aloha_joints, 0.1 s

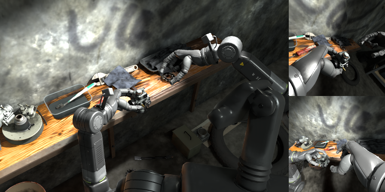R joints 118 2 -61 72 -86 62 -137, 595 212 829, -47 56 -69, 77 63 -1, 33, tips 15 13 125, 15 80 126, 6 44 74, -10 40 66, -21 39 59. L joints 43 25 38 133 67 -93 60, 534 303 742, 37 -82 -43, -90 -43 3, 39, tips 15 -22 124, 23 -77 125, 5 -74 125, -10 -43 56, -22 -42 51. Torso joints 7. Camera -149 199 1453, 71 9 -70, 15 -99 3
[0.756, 0.439, 0.664, 2.324, 1.175, -1.626, 1.043, 0.40, 0.015, -0.022, 0.124, 0.023, -0.077, 0.125, 0.005, -0.074, 0.125, -0.010, -0.043, 0.056, -0.022, -0.042, 0.051, 2.066, 0.030, -1.069, 1.250, -1.502, 1.081, -2.384, 0.35, 0.015, 0.013, 0.125, 0.015, 0.080, 0.126, 0.006, 0.044, 0.074, -0.010, 0.040, 0.066, -0.021, 0.039, 0.059, 0.007]

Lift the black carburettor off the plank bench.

[0.804, 0.444, 0.586, 2.293, 1.203, -1.618, 1.035, 0.25, 0.020, -0.055, 0.113, 0.022, -0.060, 0.122, 0.005, -0.054, 0.118, -0.010, -0.042, 0.057, -0.022, -0.042, 0.051, 2.032, -0.001, -1.088, 1.263, -1.525, 1.036, -2.368, 0.34, 0.015, 0.014, 0.125, 0.015, 0.080, 0.126, 0.006, 0.043, 0.075, -0.010, 0.040, 0.066, -0.021, 0.039, 0.059, 0.007]
